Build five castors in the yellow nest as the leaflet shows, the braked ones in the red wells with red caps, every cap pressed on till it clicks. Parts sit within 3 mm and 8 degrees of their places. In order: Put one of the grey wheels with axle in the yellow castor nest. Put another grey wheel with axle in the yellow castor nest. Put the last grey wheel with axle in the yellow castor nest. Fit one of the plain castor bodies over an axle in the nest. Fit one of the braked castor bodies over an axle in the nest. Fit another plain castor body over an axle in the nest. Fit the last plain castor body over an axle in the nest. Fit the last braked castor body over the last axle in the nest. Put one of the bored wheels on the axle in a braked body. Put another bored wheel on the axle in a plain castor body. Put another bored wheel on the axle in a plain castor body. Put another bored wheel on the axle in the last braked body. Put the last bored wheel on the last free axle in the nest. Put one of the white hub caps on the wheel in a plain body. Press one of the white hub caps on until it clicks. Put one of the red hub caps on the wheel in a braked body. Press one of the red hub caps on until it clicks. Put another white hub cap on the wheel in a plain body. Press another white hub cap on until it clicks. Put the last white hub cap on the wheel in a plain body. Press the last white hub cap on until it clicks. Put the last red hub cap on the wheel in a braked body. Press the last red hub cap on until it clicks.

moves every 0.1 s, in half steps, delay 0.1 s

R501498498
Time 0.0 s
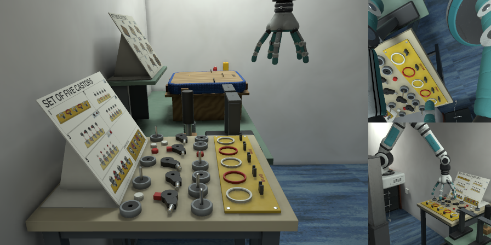C518 R582530510500600500513500401158t500410647i585472647m553573647r447573647l415472647e628391460

R499498487500506500500t500504500i496501500m498497500r502497500l504501500
R495498470500512500500t500507500i493502500m496494500r504494500l507502500
R486500444500522500500t500510500i491503500m494492500r506492500l509503500
R479500420500534500500t500510500i491503500m494492500r506492500l509503500
R477500406500540500500t500508500i491503500m494492500r506492500l509503500
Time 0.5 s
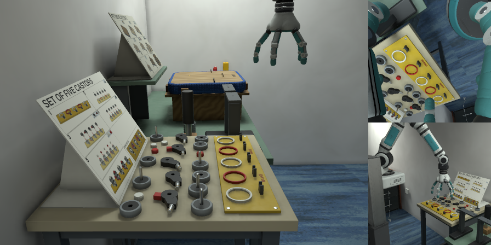C518 R579530499500600500496500400141t500421647i575475647m546564647r454564647l425475647e627389455

R477502399499542502500t500506500i490503500m494492500r506492500l510503500
R477504399499544502500t500505500i490504500m494491500r506491500l510504500
R476504401500544500500t500506500i490504500m494491500r506491500l510504500
R476506403498542499500t500507500i490503500m494491500r506491500l510503500
R476506403497542501500t500507500i489503500m493491500r507491500l511503500
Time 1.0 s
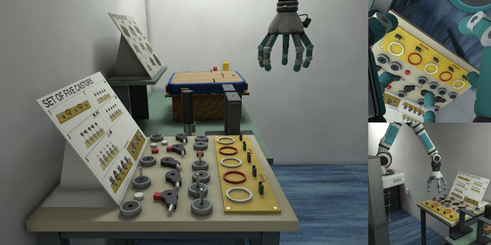C518 R573532471501600501457501410113t500432647i560481647m537551647r463551647l440481647e626387444

R478508402499542502500t500508500i489503500m493491500r507491500l511503500
R478508402499544502500t500508500i489504500m493491500r507491500l511504500
R476510403497544501500t500509500i489504500m493491500r507491500l511504500
R477510406497542501500t500508500i495502500m497496500r503496500l505502500
R481510421497534501500t500509500i495502500m497496500r503496500l505502500
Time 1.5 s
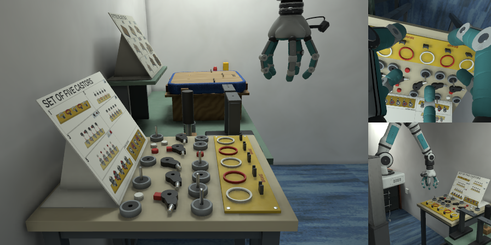C518 R567534447500600501427501432085t500444647i545485647m528539647r472539647l455485647e623387436

R487506443497526501500t500510500i496501500m498497500r502497500l504501500
R492504468497516501500t500505500
R498500488t500506500
Rt500504499i495501499m497496499r503496499l505502499
R501498503t500507498i491503497m494492497r506492497l509503497
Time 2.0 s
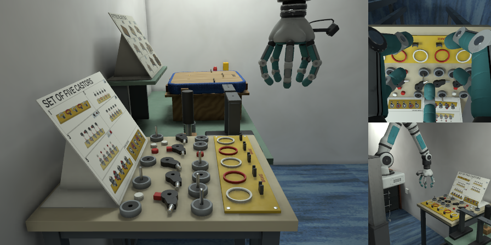C518 R564536436500600500416500445072t500455647i541487647m526535647r474535647l459487647e620388431

R501500503500500500500t500501500i501500500m500500499r500500499l499500500
Rm502503501r498503501 B503498500
R502498501 B512494500
B523489500
B533485500
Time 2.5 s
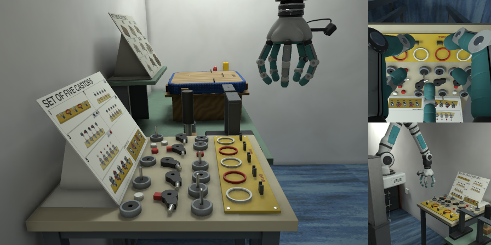C518 R560535437499600500416500445070t500457647i541487647m525535647r475535647l459487647e614388432

B539482500
B542480500
B541480500
B537482500
B529486500
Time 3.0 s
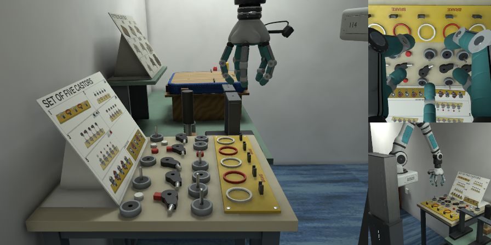C518 R537536444500600500416500445070t500457647i541487647m525535647r475535647l459487647e596388438

B519491500
B508497500
hold
hold
hold
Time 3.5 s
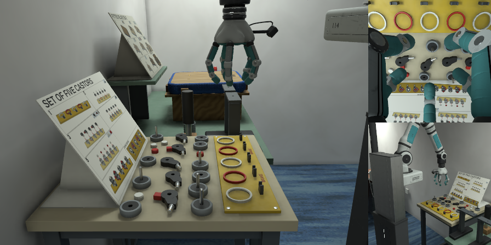C518 R531535446500600500416500445070t500457647i541487647m525535647r475535647l459487647e587388441

hold
hold
hold
hold
hold
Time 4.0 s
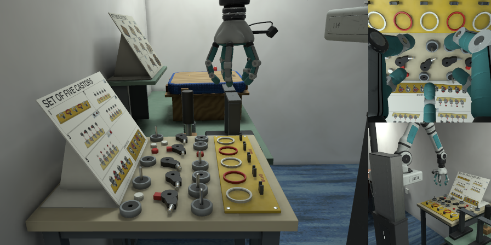C518 R531536446500600500416500445070t500457647i541487647m525535647r475535647l459487647e586388441

R502506501e500508500
R502520501e500522500
R502534501e500536500
R502546501e496544500
R501550503e491546501
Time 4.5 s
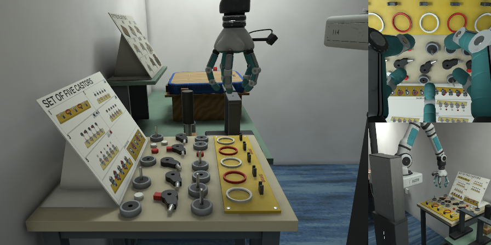C518 R531542446500600500416500445070t500457647i541487647m525535647r475535647l459487647e586392441

R501544503e496542500
R504542502e497542501
R504540502e500540500
R502536501e503540499
R502538501e500540500
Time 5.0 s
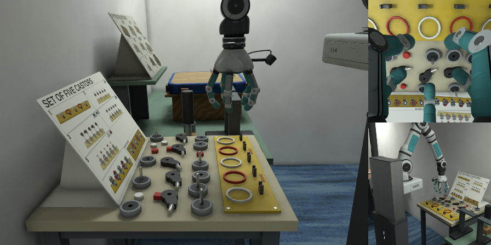C518 R530555446500600500416500445070t500457647i541487647m525535647r475535647l459487647e585406442

R502538501e500540500
R502538501e502540501
R502532501e507538499
R504522502e512532498
R504510502e509516499
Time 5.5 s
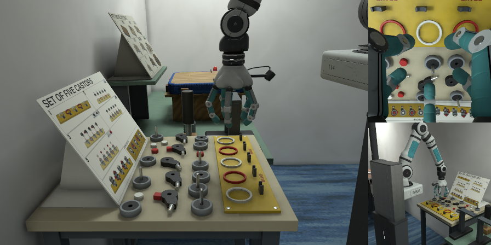C518 R531565446500600500416500445070t500457647i541487647m525535647r475535647l459487647e586417441

hold
hold
hold
hold
R493498491
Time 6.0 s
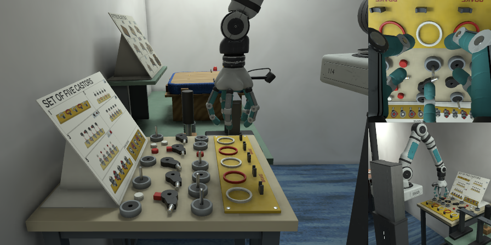C518 R531565446500600500416500445070t500457647i541487647m525535647r475535647l459487647e586417441

R481498477t500502500i498501500m499498500r501498500l502501500
R470508459t500506500i495502500m497495500r503495500l505502500
R459520444t500509500i492503500m495493500r505493500l509503500
R451526436t500510500i490503500m494491500r506491500l510503500
R448530433t500510500i489503500m493491500r507491500l511503500
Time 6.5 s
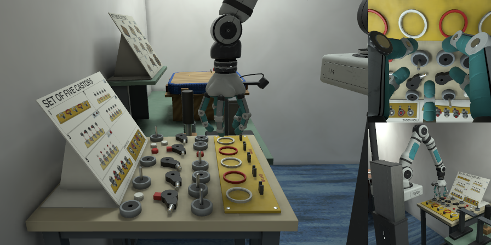C518 R521569434500600501416500445053t500466647i534489647m521528647r479528647l467490647e578422436

R448532433t500511500i489503500m493490500r507491500l511503500
R450532433t500508500i491503500m497495500r503496500
R451530436t500508497i488504495m493490495r507490495l512504495
R454528439t500502499i498501499m498498499r501498499l502501499
R466522453t500502501i499500501m498498501r502497501l502501501
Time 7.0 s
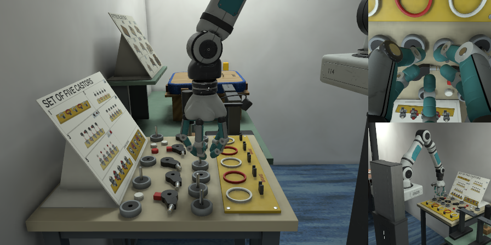C518 R508577417500600501416501445026t500479645i519494645m512517645r487517645l481494645e567430428

R478516469t500507497i491503496m494492496r506492496l509503496
R488506486t500499501i501500501m500501501r500501501l499500501
Rt500501500i499500500m499499500r501499500l501500500
Rt500497502i504499503m503504503r498503503l496498503
Rl498499501
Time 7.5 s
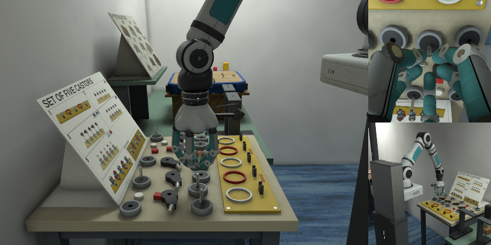C518 R503580411500600500416500445022t500480646i518494646m511515646r489515646l482494646e563435424

hold
hold
R503498503
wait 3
R503510503
R504524502499500497500
R502534501
